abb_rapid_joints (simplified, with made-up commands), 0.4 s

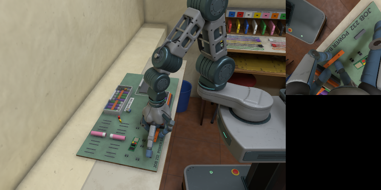R joints 29 -59 11 137 0 32 45, 437 53 28, 0 0 -100, 97 -26 0, 17, tips 0 -18 158, 126 0 136, 0 18 157, -20 0 125. Torso joints 562. Base. Camera 458 687 686, 4 -81 -59, -100 -2 -3
MoveAbsJ [29.2,-59.1,11.0,136.8,0.0,32.2,45.1], v10, fine, tool0;
g_MoveTo 16.7;
Set_thumb [0.0,-18.0,157.8];
Set_index [126.2,0.0,135.6];
Set_middle [0.0,17.6,157.4];
Set_ring [-20.3,0.0,124.9];
Set_torso [562.2];
Set_base [0.0,0.0,0.0];

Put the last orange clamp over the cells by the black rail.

g_MoveTo 8.7;
Set_thumb [0.0,-14.0,157.8];
Set_index [126.1,0.0,135.9];
Set_middle [0.0,13.6,157.4];
Set_ring [-20.3,0.0,125.2];
